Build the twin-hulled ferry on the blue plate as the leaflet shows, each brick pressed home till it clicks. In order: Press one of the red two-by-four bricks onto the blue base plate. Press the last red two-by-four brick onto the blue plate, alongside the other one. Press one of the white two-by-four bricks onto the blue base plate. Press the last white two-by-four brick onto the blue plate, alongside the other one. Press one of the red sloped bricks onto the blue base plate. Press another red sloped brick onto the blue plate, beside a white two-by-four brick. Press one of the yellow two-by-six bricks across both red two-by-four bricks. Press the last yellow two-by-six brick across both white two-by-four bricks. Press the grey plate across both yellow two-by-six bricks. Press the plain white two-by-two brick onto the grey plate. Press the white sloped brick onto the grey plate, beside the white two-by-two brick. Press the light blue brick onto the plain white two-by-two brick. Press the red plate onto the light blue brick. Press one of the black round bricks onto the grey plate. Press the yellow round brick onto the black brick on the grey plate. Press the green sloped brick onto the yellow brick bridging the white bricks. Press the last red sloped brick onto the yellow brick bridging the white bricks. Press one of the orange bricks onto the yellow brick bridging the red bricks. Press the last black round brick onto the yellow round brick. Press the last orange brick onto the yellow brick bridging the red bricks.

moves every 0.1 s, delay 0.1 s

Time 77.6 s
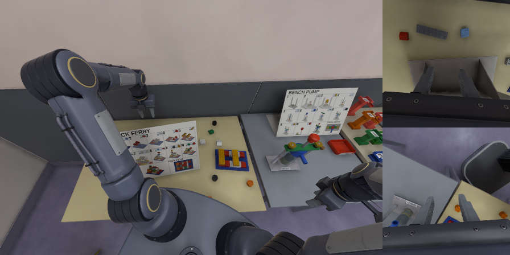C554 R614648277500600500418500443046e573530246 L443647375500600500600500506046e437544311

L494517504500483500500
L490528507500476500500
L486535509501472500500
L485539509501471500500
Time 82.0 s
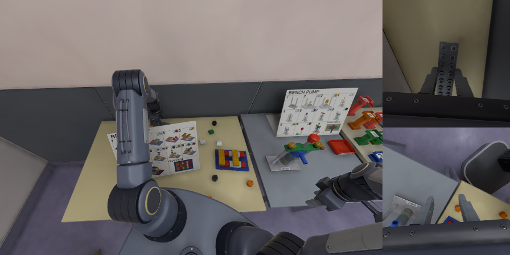C554 R614648277500600500418500443046e573530246 L450688395500600500510500600031e455571342

L554490501
L554494497500499500500
L555496494e528500497
L555498491e529500495
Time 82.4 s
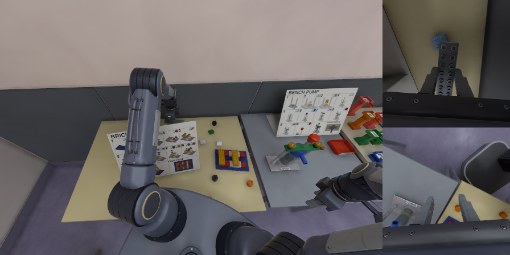C554 R614648277500600500418500443046e573530245 L474684396500600500509500600031e469569341

L553499488e530501494
L554499485
L552500483
L550499481
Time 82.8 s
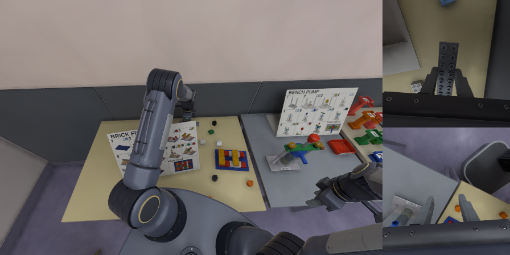C554 R614648277500600500418500443046e573530245 L498683392499600500509500600031e482569338

L550499478500499499500
L549499475
L548500472
L544500468
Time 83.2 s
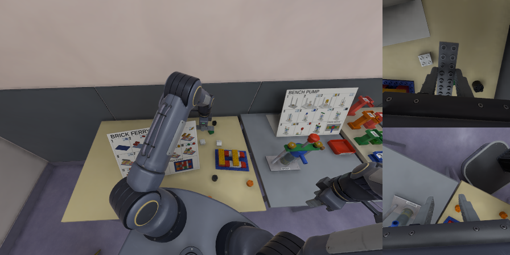C554 R614648277500600500418500443046e573530245 L520683383500600500508500600031e496569332

L541499464
L536499460
L532499456
L529500453
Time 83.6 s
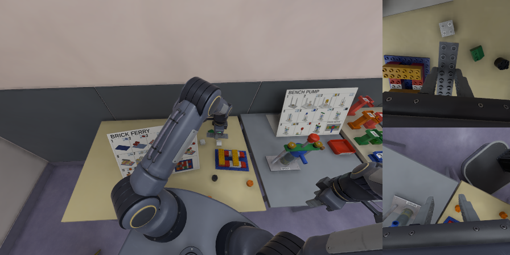C554 R614648277500600500418500443046e573530245 L539683368500600500508500600031e507567323

L526502454500499500500
L523507456
L519513462
L511516476
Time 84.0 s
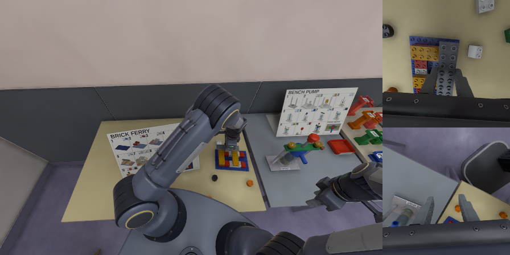C554 R614648277500600500418500443046e573530246 L551685348500600500507500600031e517565312

L505514490
L501508496
L499502499
hold
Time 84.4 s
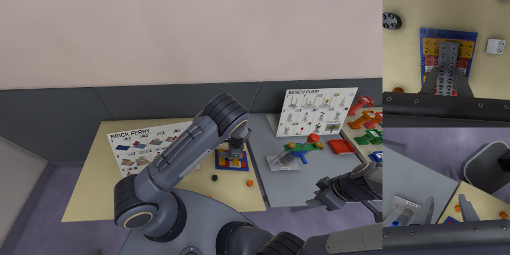C554 R614648277500600500418500443046e572530246 L555691341500600500507500600031e521569309

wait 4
L498499500
hold
hold
hold
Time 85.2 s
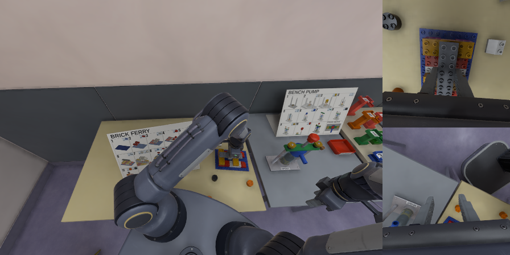C554 R614648277500600500418500443046e573530246 L555691342500600500507500600031e521569309

L498503499
L498507499
L499506500
L500502500
L499502499
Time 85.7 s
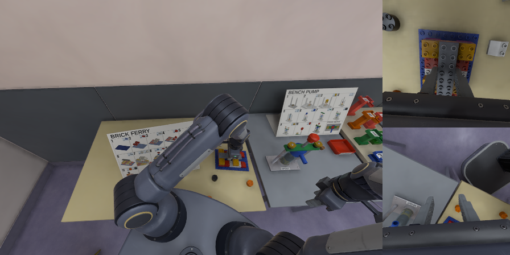C554 R614648277500600500418500443046e573530246 L554693342500600500507500600031e522570310

L498503499
L498505500
L498508499
L498511499
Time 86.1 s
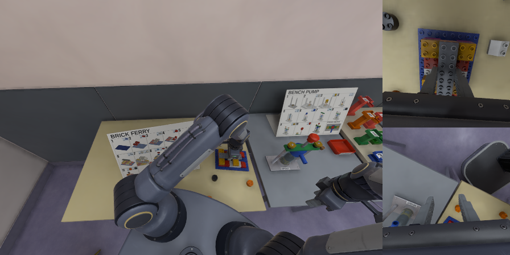C554 R614648277500600500418500443046e573530246 L555694342500600500507500600031e522571310

L498512499
hold
hold
L498504499
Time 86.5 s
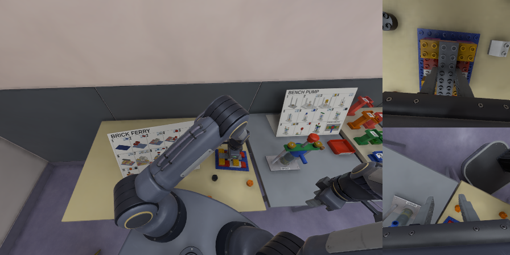C554 R614648278500600500418500443046e573530246 L555695342500600500507500600031e523572311

L498500499500499500510
L498499499
L498499499500500500500
hold
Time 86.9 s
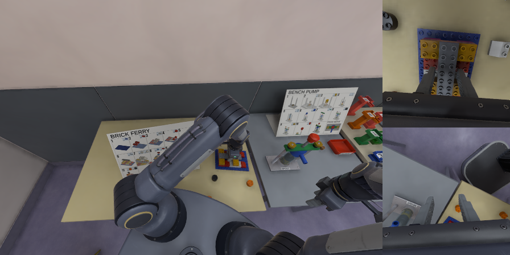C554 R614648277500600500418500443046e572530246 L554694341500600500506500600041e522571310

R497500500500499500500 L499497500e497499504
R491503507500491500500 L501488502500504500500
R482507516500483500500 L505480505500507500500
R472511526500476500500 L512481511500510500500
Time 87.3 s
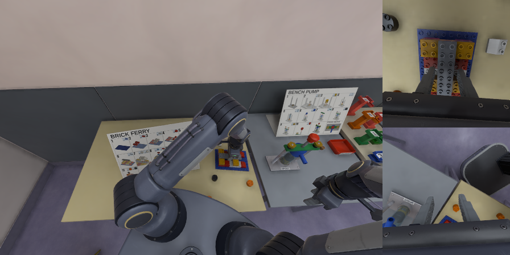C554 R611649280500600500423500436046e573531246 L555691342500600500510500599041e521570311

R465515532500472500500 L514488519500512500505
R462517535500471500500 L501495529500512500500
R461517537501470500500 L485498536500513500500
R461517537501470500500 L470499539500513499500
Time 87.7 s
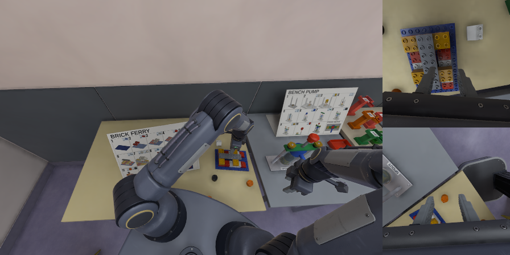C554 R596657294500600499456499410046e570532257 L557687352500600500528500596041e519571314

R461516536501471500500 L463499537500512499500
R461516537501471500500 L459499536500512500500
R462517537500471500500 L457499535500512500500
R462517536500471500500 L456499533500512500500
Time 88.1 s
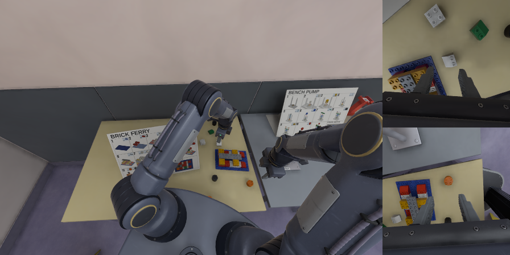C554 R580664310500600500500500400046e565537271 L541687369500600500545500589046e508571326

R461517537501470500500 L453499532500513500500
R461517537501470501500 L452500529501513500500
R463516536501471501500 L452500525501512500500
R463517537501470500500 L449499523500512500500
